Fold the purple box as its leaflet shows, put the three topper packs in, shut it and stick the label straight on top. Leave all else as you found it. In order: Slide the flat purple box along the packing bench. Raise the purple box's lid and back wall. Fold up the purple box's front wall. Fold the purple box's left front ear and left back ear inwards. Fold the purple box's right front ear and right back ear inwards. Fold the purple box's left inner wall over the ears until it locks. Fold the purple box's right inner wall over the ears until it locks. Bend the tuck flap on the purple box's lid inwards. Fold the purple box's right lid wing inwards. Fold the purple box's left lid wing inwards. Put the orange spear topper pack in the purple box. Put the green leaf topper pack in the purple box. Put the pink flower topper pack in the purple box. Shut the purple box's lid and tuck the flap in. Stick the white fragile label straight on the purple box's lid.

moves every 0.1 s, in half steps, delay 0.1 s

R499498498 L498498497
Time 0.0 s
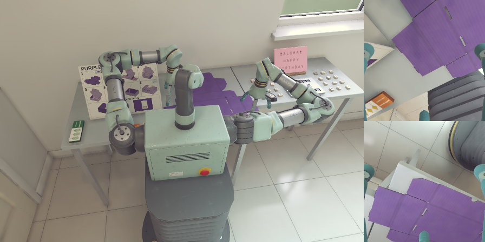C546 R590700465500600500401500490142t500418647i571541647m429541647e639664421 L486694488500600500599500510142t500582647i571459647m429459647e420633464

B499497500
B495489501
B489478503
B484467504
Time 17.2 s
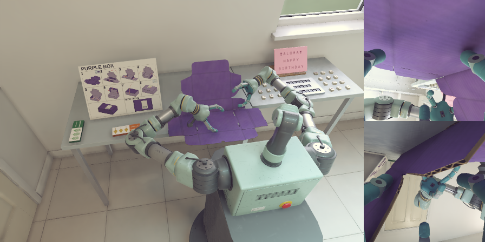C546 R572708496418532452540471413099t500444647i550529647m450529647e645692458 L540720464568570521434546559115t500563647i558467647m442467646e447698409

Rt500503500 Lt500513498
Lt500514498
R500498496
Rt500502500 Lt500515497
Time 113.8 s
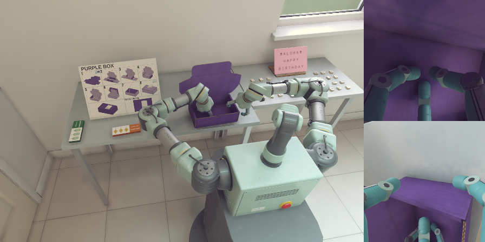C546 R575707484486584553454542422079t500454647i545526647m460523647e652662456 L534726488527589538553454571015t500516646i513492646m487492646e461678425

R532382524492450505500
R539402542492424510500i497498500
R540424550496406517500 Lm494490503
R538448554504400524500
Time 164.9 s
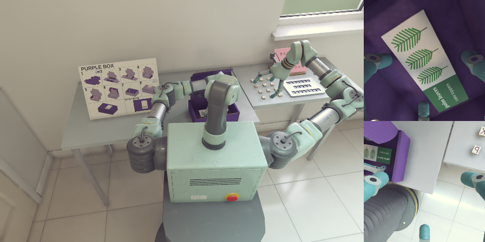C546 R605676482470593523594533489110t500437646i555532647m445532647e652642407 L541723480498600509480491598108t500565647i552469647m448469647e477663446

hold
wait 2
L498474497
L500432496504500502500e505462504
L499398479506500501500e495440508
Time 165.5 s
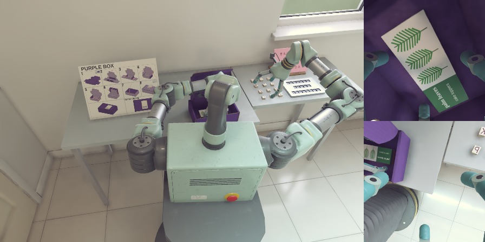C546 R605677482470593523594533489110t500437646i555532647m445532647e652642407 L541721480498600509480491598109t500563647i554469647m446469647e477661446

L497390454506500501500e485438507
L486412423e470456505
L474442398e457478504
L449468392500500500500
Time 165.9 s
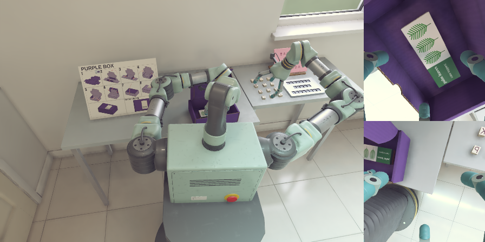C546 R605677481470593523594533489110t500437646i555532647m445532647e652641407 L540705472497599512480488597109t500563647i554469647m446469647e472653448

L421488404
L393496424
L378498441
L370502451
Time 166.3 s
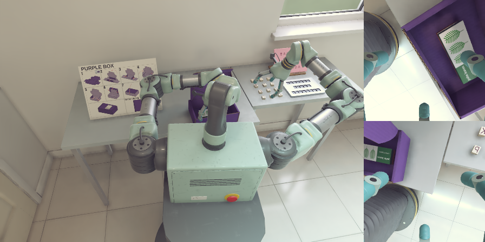C546 R605676482470593523594533489110t500437646i555532647m445532647e652642407 L527703457498599512480487597109t500563647i554469647m446469647e456653447

L367502457
L367500464498498501500
L368496469497494499500
L367486474497488499500
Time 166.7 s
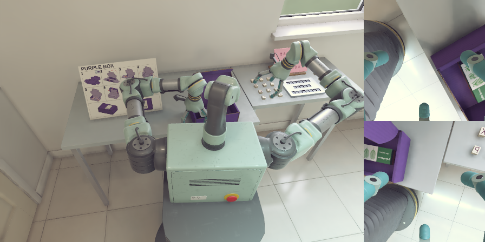C546 R605676482470593523594533490110t500437646i555532647m445532647e652642407 L505703450498599512480488597109t500563647i554469647m446469647e434654442

L367476479496480498500e375496440
L367468482493476497500e379494431
L368466483493474497500
L366466484493472497500
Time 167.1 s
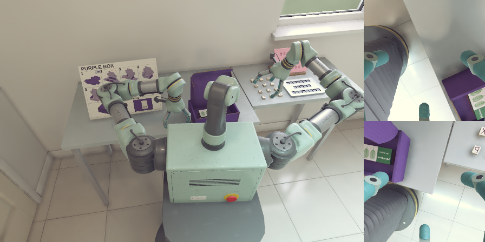C546 R605676481470593523594533489110t500437646i555532647m445532647e652641407 L483700447498600509469491595109t500563647i554469647m446469647e413653431

L368468483494472499500
L369466485493472497500
L369464485493472497500
L367464486493472497500
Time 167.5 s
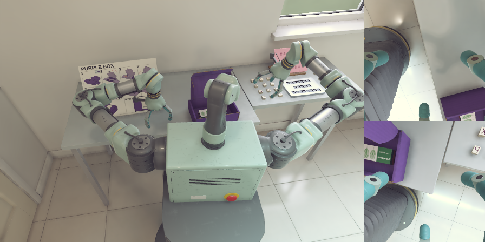C546 R605676481470593523594533490110t500437646i555532647m445532647e652641407 L461694445499600506454495589109t500563647i554469647m446469647e395650414

L368466483494472499500
L368466483494472499500
L368466483494474499500
L391472487494478499500
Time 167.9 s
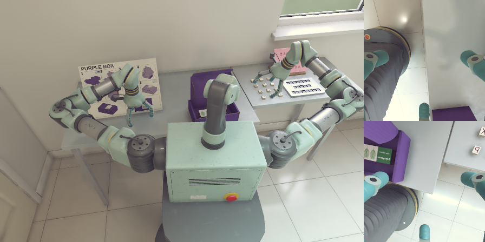C546 R605676481470593523594533490110t500437646i555532647m445532647e652641407 L435688442500600502438499579109t500563647i554469647m446469647e384646396

L434482490
L475492495498494501500
hold
hold
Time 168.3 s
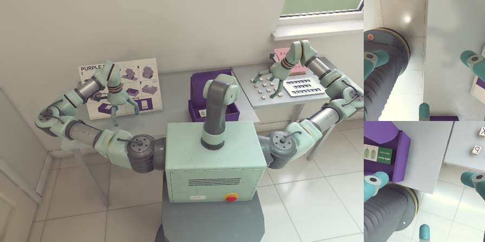C546 R604676481470593523594533489110t500437646i555532647m445532647e652641407 L427686441501600500434501575109t500563647i554469647m446469647e381645391

hold
hold
hold
hold
hold
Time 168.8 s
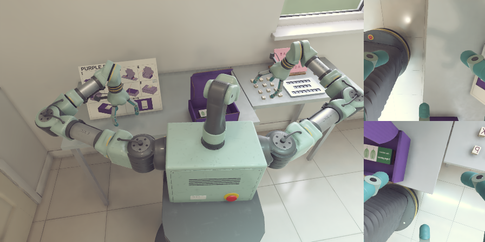C546 R605676481470593523594533490110t500437646i555532647m445532647e652641407 L427686441500600500434500575109t500563647i554469647m446469647e381645391

R499494498 L502494499
R499482498e498486504 L501484497e502486506
R499466498e498468504 L501466497e503468505
R501446497e498450504 L501448497e502450503
R501436497e496442505 L501434497e503442505
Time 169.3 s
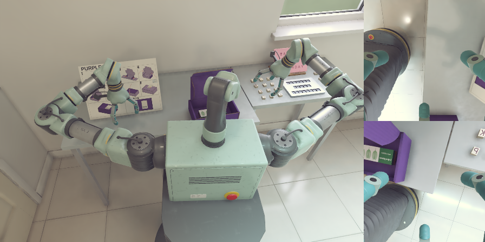C546 R604672482470593523594533490110t500437646i555532647m445532647e652637407 L427682441500600500434500575109t500563647i554469647m446469647e381641391

R501438497e496448505 L501438497e502448506
R499442498e496448505 L499440498e502448506
R499446498e496450505 L499446498e502448506
R499446498e498448504 L499448498e502448503
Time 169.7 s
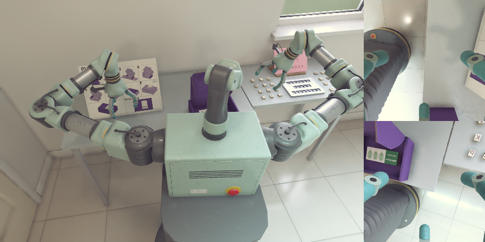C546 R605662482470593523594533489110t500437646i555532647m445532647e651628407 L427671441500600500434500575109t500563647i554469647m446469647e381632391

R501446497e498450504 L501448497e502448503
R500448496e498452504 L501450497e500452504
R500452496e498452504 L501452497e500450504
R501462497e499456503 L501462497e502456503
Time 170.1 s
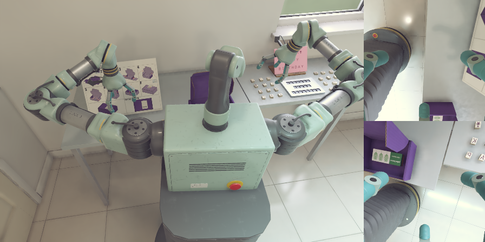C546 R604653481470593523594533490110t500437646i555532647m445532647e651619407 L427663441500600500434500575109t500563647i554469647m446469647e381623391

hold
hold
hold
hold
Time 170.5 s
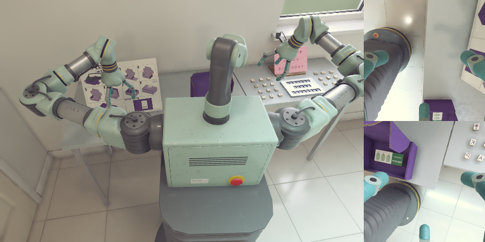C546 R605651481470593523594533490110t500437646i555532647m445532647e652616407 L427661441500600500434500575109t500563647i554469647m446469647e381620391

hold
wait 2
B499503496
B497507489
R498496497 B494513479
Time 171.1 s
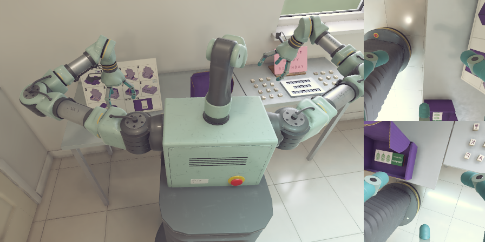C546 R605651481470593523594533489110t500437646i555532647m445532647e651616405 L428660441500600500434500575109t500563647i554469647m446469647e381620392

B491518471
B489523463
B487527456
B486532448
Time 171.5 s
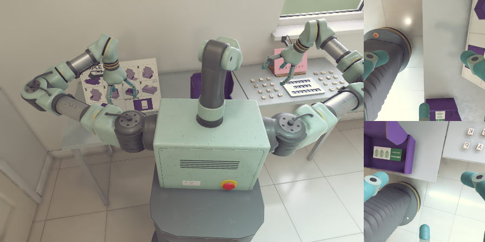C546 R609651467473593526592533480110t500437646i555532647m445532647e648616388 L428660446500600500442500582109t500563647i554469647m446469647e377620401

B484536441
B483540435
B481544430
B480547425
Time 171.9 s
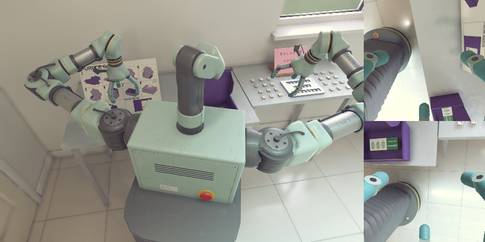C546 R613651447477593530588533466110t500437646i555532647m445532647e637616358 L431660453500600500455500589109t500563647i554469647m446469647e373620418

B479550420
B479552416
B478555413
B477556411
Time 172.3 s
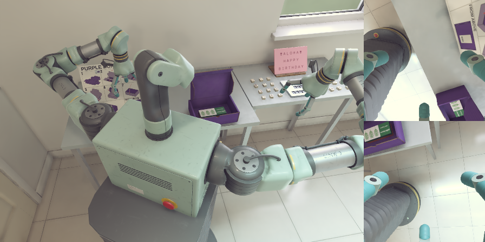C546 R613651415485593535578533447110t500437646i555532647m445532647e616616323 L437660462500600500476500597109t500563647i554469647m446469647e373620442

B477557409
B477557409
B477557409
B477556410
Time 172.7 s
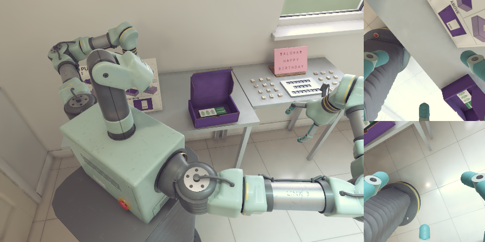C546 R604651382494593537563533429110t500437646i555532647m445532647e584616291 L445660470500600500501500600109t500563647i554469647m446469647e378620467

B478555412
B478554415
B479552418
B480549421
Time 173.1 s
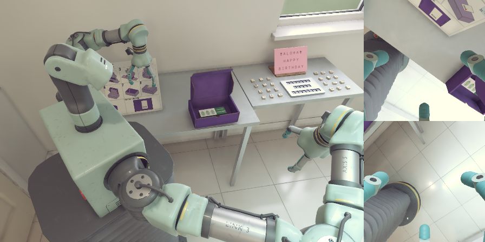C546 R587651352503593538544533416110t500437646i555532647m445532647e547616270 L455660477500600500525500597109t500563647i554469647m446469647e389620490

B481545426
B482542432
B483538439
B485534445
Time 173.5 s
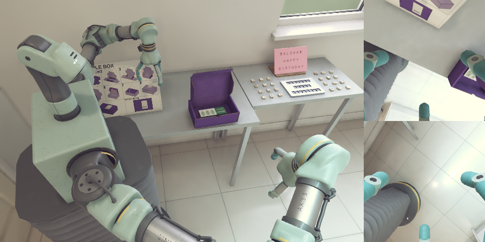C546 R569651332510593536526533409110t500437646i555532647m445532647e515616259 L464661480500600500544500590109t500563647i554469647m446469647e402620505

B487529452
B489525459
B490520467
B492515475
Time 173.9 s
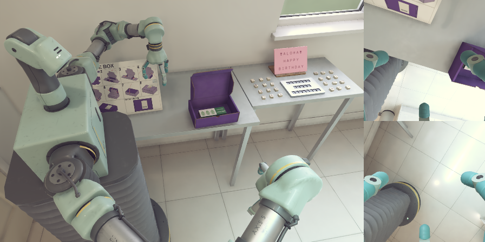C546 R555651321515593535514533407110t500437646i555532647m445532647e494616255 L470661481500600500555500583109t500563647i554469647m446469647e411620513

B495510484
B498505492
hold
hold
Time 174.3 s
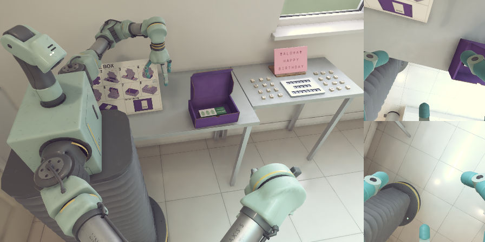C546 R550651317516593534510533406110t500437646i555532647m445532647e488616255 L472661481500600500559500581109t500563647i554469647m446469647e413620515

hold
hold
hold
hold
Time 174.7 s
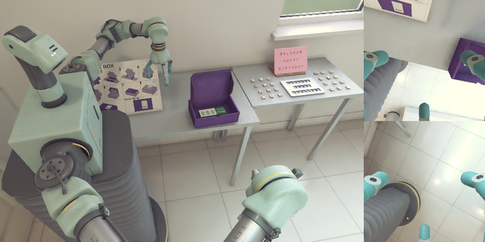C546 R551651317516593534510533406110t500437646i555532647m445532647e488616254 L472660481500600500559500581109t500563647i554469647m446469647e413620515

hold
hold
hold
L459490517500492500500
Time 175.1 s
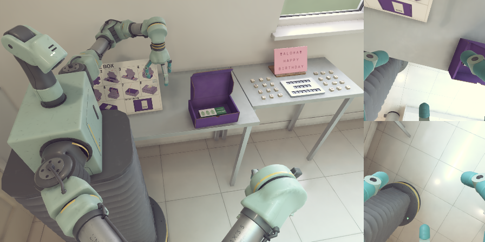C546 R551651317516593534510533406110t500437646i555532647m445532647e488616255 L472660481500600500559500581109t500563647i554469647m446469647e413620515

L417484537500484500500
L380478554500478500500
L371478558500476500500
L373480558500476500500
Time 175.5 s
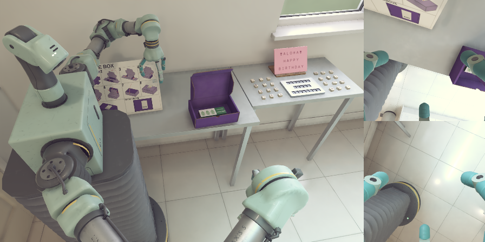C546 R551651317516593534510533406110t500437646i555532647m445532647e488616254 L459658487500600500551500586109t500563647i554469647m446469647e395620516

L377484560500476500500
L380486561500476500500
L381486563501476502500
L379488564501474502500
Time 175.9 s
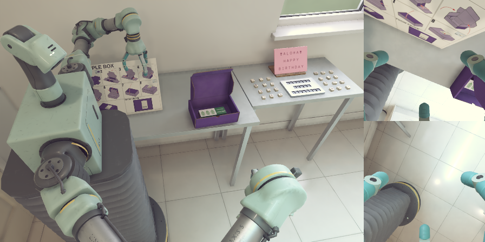C546 R551651317516593534510533406110t500437646i555532647m445532647e488616255 L439656498501600500539500592109t500563647i554469647m446469647e371622512

L379490564501472502500e376492449
L378490565500472500500e377478439
L379490567500472500500e387474435
L380490568500472500500e404474436
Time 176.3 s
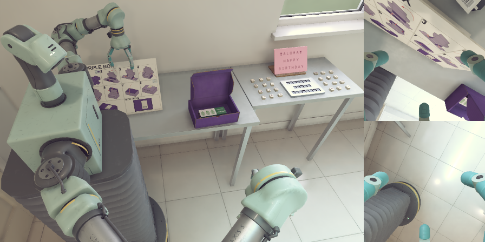C546 R551651317516593534510533406110t500437646i555532647m445532647e488616255 L419654509501600500523500597109t500563647i554469647m446469647e350620503

L384492571501472502500e419482441
L387494576501474502500e435482447
L390500581501476502500
L396508586501476502500
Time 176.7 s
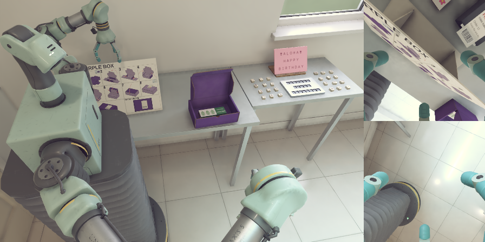C546 R551651317516593534510533406110t500437646i555532647m445532647e488616255 L399653521500600499508501600109t500563647i554469647m446469647e337617493

L400518589501478502500
L407534589503480501500e483508485
L415552586502486499500e491524494
L430578572502490499500e494542499
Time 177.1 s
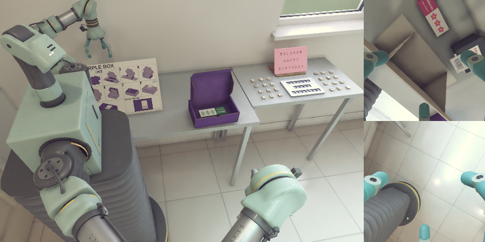C546 R551651317516593534510533406110t500437646i555532647m445532647e488616255 L381658538500600500494500600109t500563647i554469647m446469647e333617489

L446602556e499554503
L465618534e500564500
L480628520e503574501
L491630508e502578496
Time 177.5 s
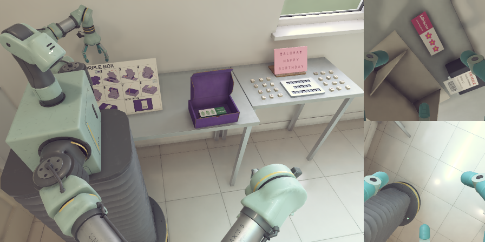C546 R550651317516593534510533406110t500437646i555532647m445532647e488616255 L374675546501600499492501600109t500563647i554469647m446469647e333627489

L497624502e504570495
L499590498e506552498
hold
hold
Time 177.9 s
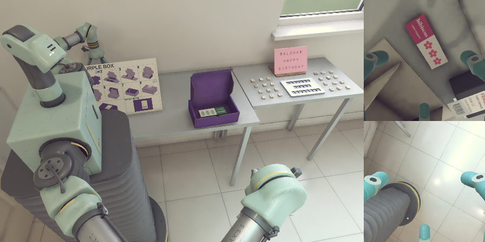C546 R551651317516593534510533406110t500437646i555532647m445532647e488616255 L373694547500600500492500600109t500563647i554469647m446469647e334636489

L498498497
hold
hold
Le498476504
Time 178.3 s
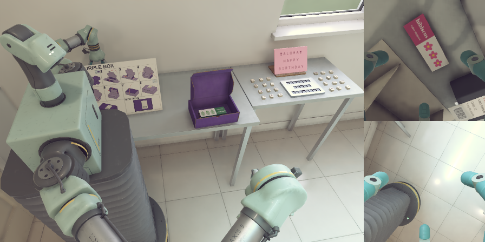C546 R551651317516593534510533406110t500437646i555532647m445532647e488616255 L373695547500600500492500600109t500563647i554469647m446469647e334637488

Le499458506
Le497438507
Le503434508
Le505436511
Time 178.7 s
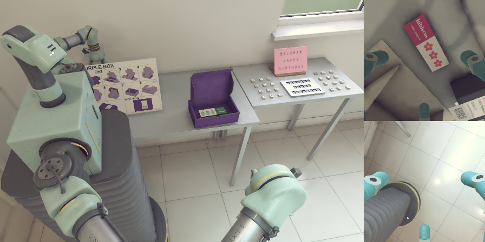C546 R551651317516593534510533406110t500437646i555532647m445532647e488616255 L373695547500600500492500600109t500563647i554469647m446469647e333628489

Re501496502 Le509434511
Le512436511
Re501506502 Le518434512
Le519436511
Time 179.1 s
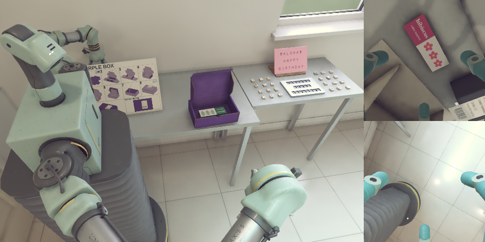C546 R551651317516593534510533406110t500437646i555532647m445532647e488615255 L373695547500600500492500600109t500563647i554469647m446469647e335617491

Le525434513
Le528438513
Le533436514
Le535440513
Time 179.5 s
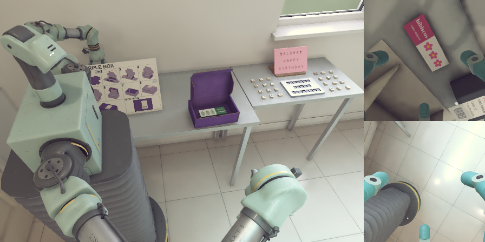C546 R551651317516593534510533406110t500437646i555532647m445532647e488616255 L373695547500600500492500600109t500563647i554469647m446469647e339606493

Le538444514
Le540446514
Le543448515
Le546452516
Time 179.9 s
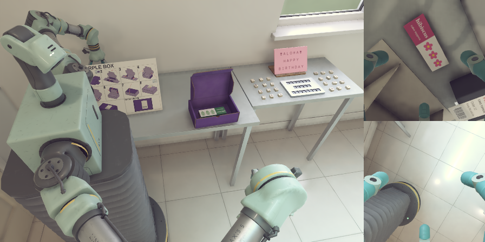C546 R551651317516593534510533406110t500437646i555532647m445532647e488616255 L373695547500600500492500600109t500563647i554469647m446469647e345597495

Le545458514
hold
hold
hold
